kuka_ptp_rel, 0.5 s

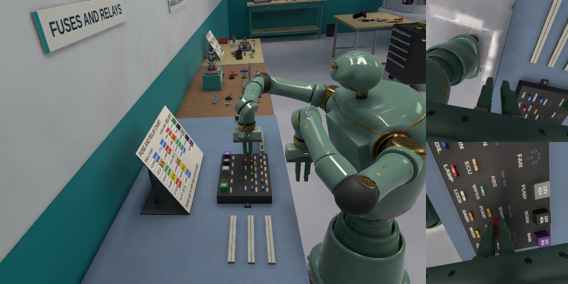R joints 117 29 -96 101 -113 108 137, 505 -107 101, -1 -1 -100, 98 -18 0, 8. L joints 114 43 -76 132 152 -124 35, 369 150 152, 1 -1 -100, 99 -17 1, 15. Torso joints 214. Base. Camera 678 962 765, -3 -88 -48, -99 8 -8

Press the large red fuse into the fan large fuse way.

R: PTP_REL {A1 -1.50, A2 -21.00, A3 -0.06, A4 -24.67, A5 0.72, A6 0.12, A7 -3.95}
R: GRIP(0.0)
